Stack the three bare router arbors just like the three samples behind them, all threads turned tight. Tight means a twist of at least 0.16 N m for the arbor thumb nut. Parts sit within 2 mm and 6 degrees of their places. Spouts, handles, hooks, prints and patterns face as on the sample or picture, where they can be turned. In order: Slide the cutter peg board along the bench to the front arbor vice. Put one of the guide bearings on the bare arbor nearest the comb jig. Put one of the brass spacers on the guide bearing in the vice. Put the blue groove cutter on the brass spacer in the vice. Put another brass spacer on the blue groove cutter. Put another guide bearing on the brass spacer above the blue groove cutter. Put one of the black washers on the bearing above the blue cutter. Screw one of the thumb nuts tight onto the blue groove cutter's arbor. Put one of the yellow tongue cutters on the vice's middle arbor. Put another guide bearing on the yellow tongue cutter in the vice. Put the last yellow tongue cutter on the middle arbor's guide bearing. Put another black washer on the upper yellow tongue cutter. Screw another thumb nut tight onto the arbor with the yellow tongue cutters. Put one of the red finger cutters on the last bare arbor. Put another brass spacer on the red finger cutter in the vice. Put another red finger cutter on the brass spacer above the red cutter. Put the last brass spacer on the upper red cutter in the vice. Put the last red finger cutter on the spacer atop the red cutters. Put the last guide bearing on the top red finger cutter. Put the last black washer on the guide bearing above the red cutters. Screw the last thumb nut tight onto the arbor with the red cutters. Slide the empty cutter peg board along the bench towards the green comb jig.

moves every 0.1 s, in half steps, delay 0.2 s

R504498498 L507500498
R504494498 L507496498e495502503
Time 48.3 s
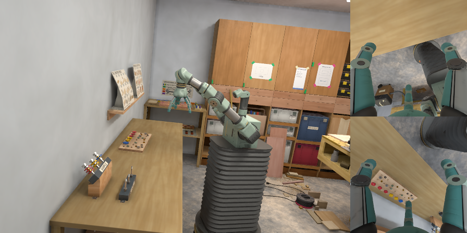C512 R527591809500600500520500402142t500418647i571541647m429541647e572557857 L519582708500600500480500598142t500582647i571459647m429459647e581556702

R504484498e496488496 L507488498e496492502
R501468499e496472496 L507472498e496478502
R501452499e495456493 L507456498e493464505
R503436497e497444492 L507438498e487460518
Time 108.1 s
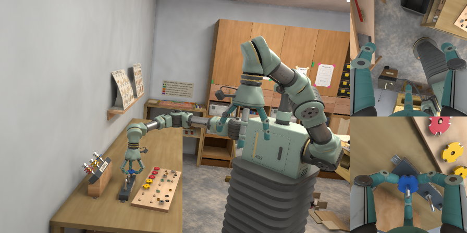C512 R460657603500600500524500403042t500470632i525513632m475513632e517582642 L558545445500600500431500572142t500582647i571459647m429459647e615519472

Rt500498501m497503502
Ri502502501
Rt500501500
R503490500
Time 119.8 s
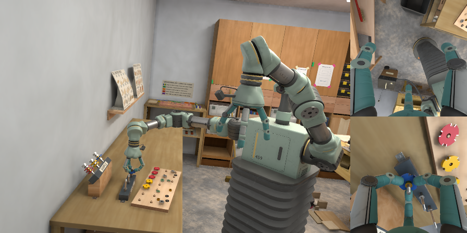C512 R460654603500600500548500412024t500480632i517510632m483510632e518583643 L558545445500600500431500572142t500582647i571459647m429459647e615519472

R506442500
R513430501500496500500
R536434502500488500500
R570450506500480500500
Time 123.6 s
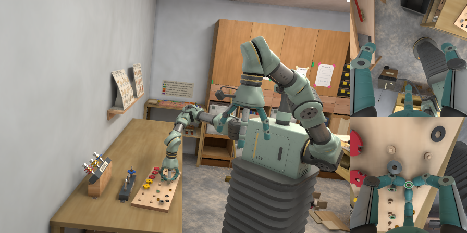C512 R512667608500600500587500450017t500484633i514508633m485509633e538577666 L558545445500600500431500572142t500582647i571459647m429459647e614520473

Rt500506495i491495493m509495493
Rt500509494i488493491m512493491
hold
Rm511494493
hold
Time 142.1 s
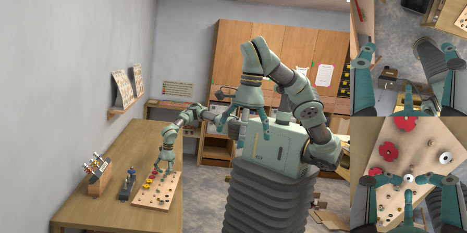C512 R507659618500600500600500493030t500477632i520512632m480511632e546574671 L558545445500600500431500572142t500582647i571459647m429459647e614520472

R501534501
R503534500
R503526500
R503518500
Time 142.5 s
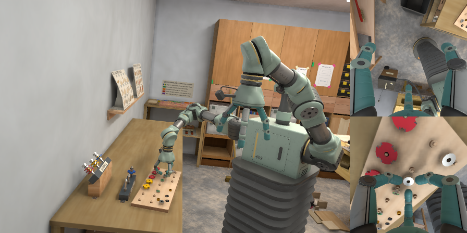C512 R507664618500600500600500493030t500477632i520512632m480511632e544575670 L558545445500600500431500572142t500582647i571459647m429459647e614520472

R503510500
hold
hold
hold
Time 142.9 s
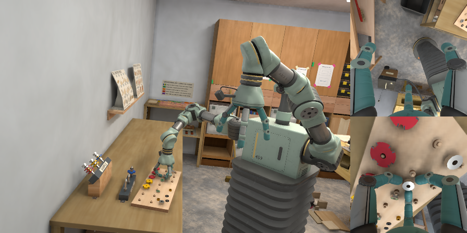C512 R507667618500600500600500493030t500477632i520512632m480511632e543575670 L558545445500600500431500572142t500582647i571459647m429459647e614520472

hold
Rt500505500i496498500m504498500
hold
Rt500505500m504498500
Rt500504500i496498500m504498500
Rt500498500i496498500m504498500
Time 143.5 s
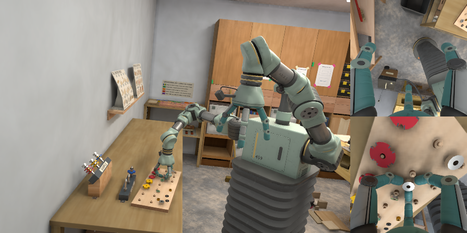C512 R507667618500600500600500493023t500481632i518510632m483510632e543575670 L558545445500600500431500572142t500582647i571459647m429459647e614520472

Rt500500499i498499499m502499499
Rt500503497i494497495m506496495
Rt500508495i490495492m510494492
R503492500t500509495i489494492m512494491
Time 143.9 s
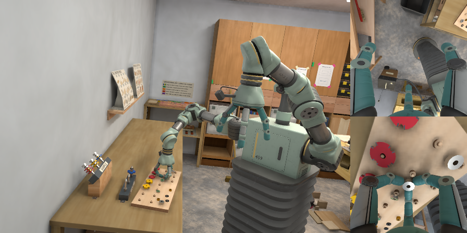C512 R507667618500600500600500493020t500482632i515509632m485508632e543575670 L558545445500600500431500572142t500582647i571459647m429459647e614520472

R503482500
R503464500500496500500i490495495m511494493
R503444500500490500500
R499428499500480500500e515494510
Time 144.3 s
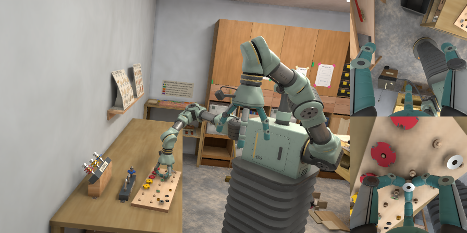C512 R507665618500600500600500494018t500483631i515508631m485508631e544575670 L558545445500600500431500572142t500582647i571459647m429459647e614520472

R493418496500470500500e512494508
R483416493500460500500
R471420488500454500500
R458430484500452500500
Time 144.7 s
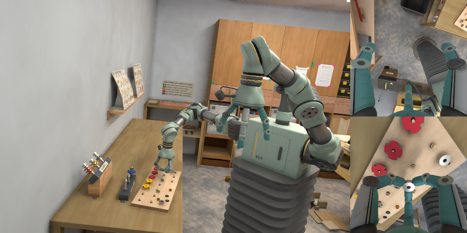C512 R506654618500600500600500507018t500483631i515508631m485508631e546574672 L558545445500600500431500572142t500582647i571459647m429459647e614519472

R445442481500452500500
R435454477500452500500
R429464474500452500500
R425476473500452500500
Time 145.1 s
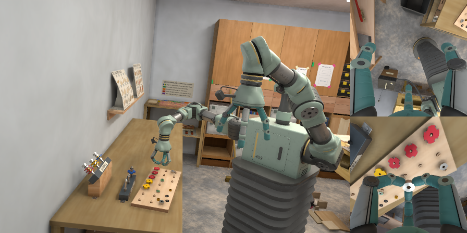C512 R497644615500600500595500532018t500483631i515508631m485508631e542573669 L558545445500600500431500572142t500582647i571459647m429459647e614520472

R423484472500452500500
R423490472500450500500
R422494471500450500500
R420494472500450503500
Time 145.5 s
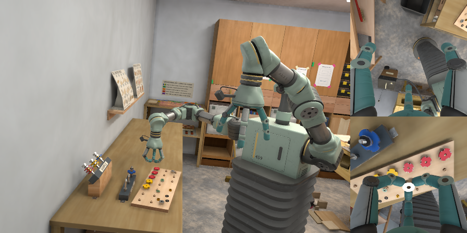C512 R484641611501600500581499558018t500483631i515508631m485508631e534575662 L558545445500600500431500572142t500582647i571459647m429459647e615519472

R420496472500452503500
R420496472500452503500
R422498471500452500500
R429504474500456500500
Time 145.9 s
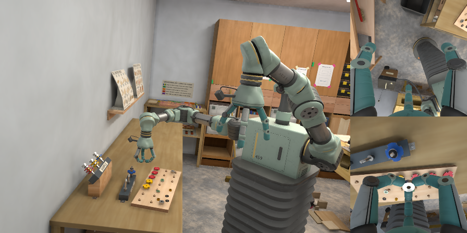C512 R471641607500600500564500577018t500483631i515508631m485508631e526578654 L558545445500600500431500572142t500582647i571459647m429459647e615519472

R441512479500462500500
R459514485500452503500
R478510491500426503500
R493502496500398503500
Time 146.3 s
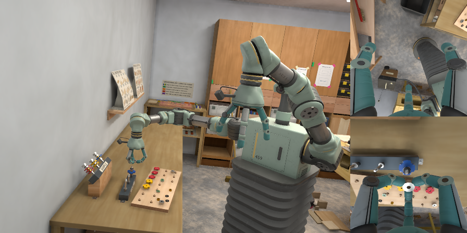C512 R462643604501600500547500588018t500483631i515508631m485508631e519581645 L558545445500600500431500572142t500582647i571459647m429459647e615519472

R499498499500380500500
R503496500500372500500
R503496500500370500500
R503496500500370500500
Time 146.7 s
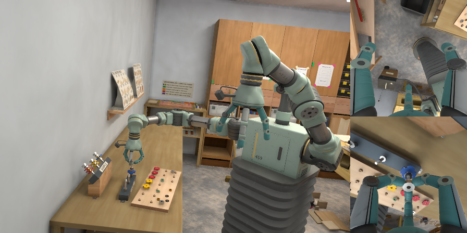C512 R460644603500600500492500600018t500483631i515508631m485508631e518581644 L558545445500600500431500572142t500582647i571459647m429459647e615519472

R503498500500370500500
R504498501500370500500
R503496500500370500500t500506497i490495493m511493493
R503496500500386500500
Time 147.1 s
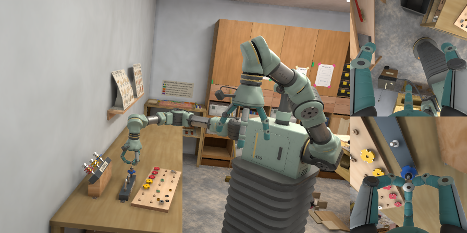C512 R460644603500600500424500565018t500483631i515508631m485508631e518581644 L558545445500600500431500572142t500582647i571459647m429459647e615519472

R503496500500416500500
R504496498500446500500
R503496500500466500500
R503496500500474500500
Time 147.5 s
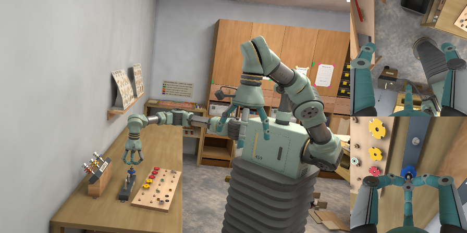C512 R460644603500600500404500527018t500483632i515508631m485508632e518581644 L558545445500600500431500572142t500582647i571459647m429459647e615519472

R504496501500476500500
R504496501500478500500
R504496501500478500500
R503496500500478500500
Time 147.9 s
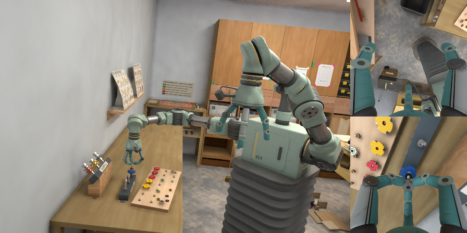C512 R460644603500600500401500513018t500483632i515508631m485508632e518580644 L558545445500600500431500572142t500582647i571459647m429459647e615519472

R504496498500478500500e494490495
R503496497500476500500e494476492
R504496498499478501500e494466492 Le490508502
hold
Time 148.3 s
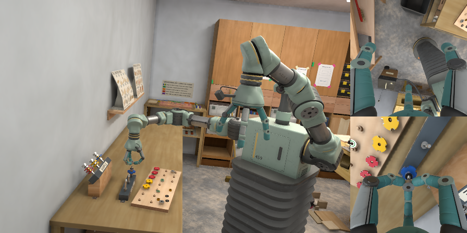C512 R460644603500600500400500500018t500483632i515508631m485508632e518579644 L558545445500600500431500572142t500582647i571459647m429459647e615519472

R503496503
R503496503500498500500
R503496503
hold
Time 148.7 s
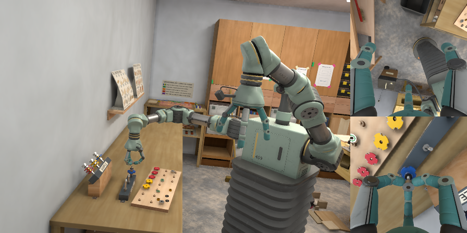C512 R460644603500600500400500495018t500483632i515508631m485508632e518576644 L558545445500600500431500572142t500582647i571459647m429459647e615520472

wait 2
R504500498
R504506498
R504510498
R506512500t500507496i491495495m511493492
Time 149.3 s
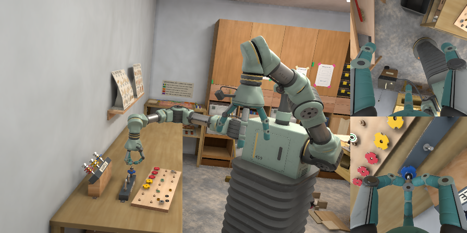C512 R460644603500600500400500495018t500483632i514508631m485508632e518576644 L558545445500600500431500572142t500582647i571459647m429459647e615519472

R506512500
R506512500
R504512501
R503512500
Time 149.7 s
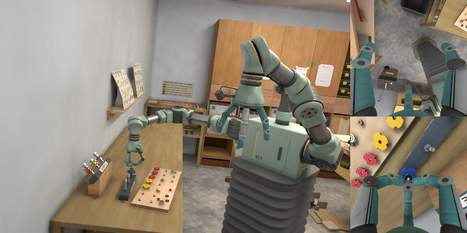C512 R460646603500600500400500495018t500483631i515508631m485508631e518577644 L558545445500600500431500572142t500582647i571459647m429459647e615519472

R503512500
R503510500
R506506500
R504496501
